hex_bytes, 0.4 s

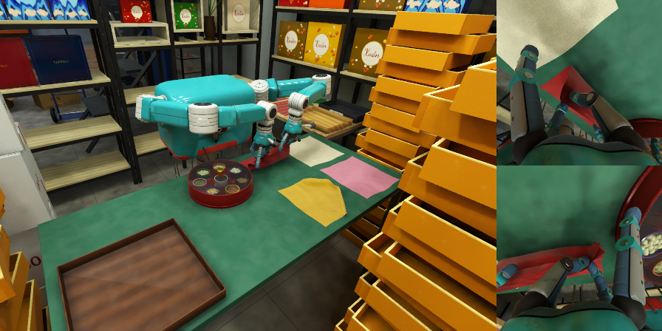R 82 571 1002, 0 100 0, -95 0 31, 0, tips 0 11 116, 81 0 120, 0 23 121, -79 0 121. L 218 562 1118, -4 100 6, 71 7 -70, 0, tips 0 -11 117, 76 0 122, 0 -24 121, -75 0 122. Base. Camera 648, 2 52 85, 100 -4 0

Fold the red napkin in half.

8BB6FB897800800800FFF8008008008008008008008008008008008007BD9558587947F37FFFFF800800800800800800800800800800800800800800800
